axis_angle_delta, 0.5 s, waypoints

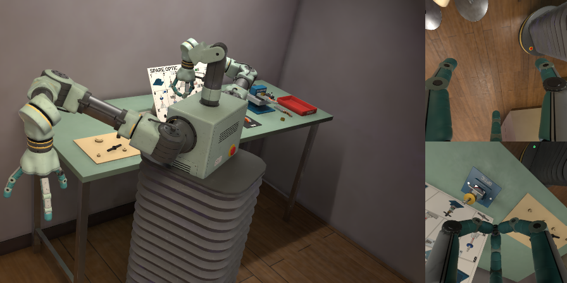R 383 -473 194, 0 1 -100, 26 97 1, 10, tips 0 -14 131, 11 6 132, -11 6 132. L 187 579 257, 0 0 -100, 0 -100 0, 142, tips 0 82 147, 71 -41 147, -71 -41 147. Base. Camera -564 1287 987, 35 -82 -45, -87 -46 18

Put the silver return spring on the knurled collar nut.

right position: -2.0 -7.0 -0.7; rotation: -0.96 0.27 -0.05 0.4; gripper: 0.0; thumb: 0.0 0.3 -0.2; index: -0.4 -0.2 -0.3; middle: 0.4 -0.2 -0.2
left position: 0.0 0.0 0.0
base: 0.0 0.0 0.0
